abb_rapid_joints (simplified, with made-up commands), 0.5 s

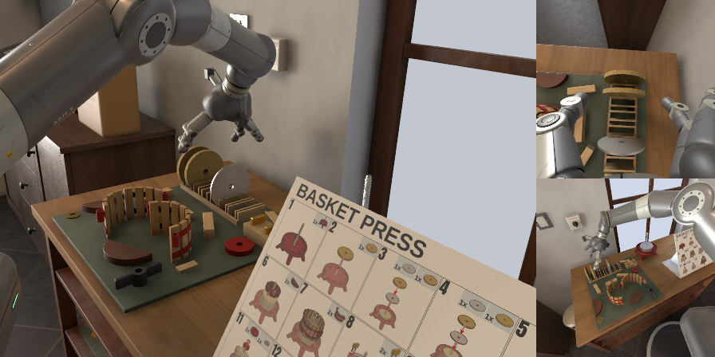R joints -28 51 29 62 -7 67 -3, 513 617 955, -22 52 -82, 92 40 1, 126, tips 0 -76 176, 30 125 157, 0 74 178, -30 125 157. Torso joints 671. Base. Camera 345 -508 1316, 25 89 -38, 97 -26 3
MoveAbsJ [-27.7,51.4,28.8,62.0,-6.6,67.4,-3.2], v10, fine, tool0;
g_MoveTo 126.2;
Set_thumb [0.0,-75.9,176.2];
Set_index [30.3,125.2,156.6];
Set_middle [0.0,73.7,178.5];
Set_ring [-30.3,125.1,156.5];
Set_torso [670.9];
Set_base [0.0,0.0,0.0];

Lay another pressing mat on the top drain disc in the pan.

MoveAbsJ [-26.0,52.8,32.2,63.9,-1.7,62.2,-4.0], v50, fine, tool0;
g_MoveTo 126.3;
Set_thumb [0.0,-75.8,176.2];
Set_index [30.3,125.4,156.4];
Set_middle [0.0,73.9,178.4];
Set_ring [-30.3,125.6,156.0];
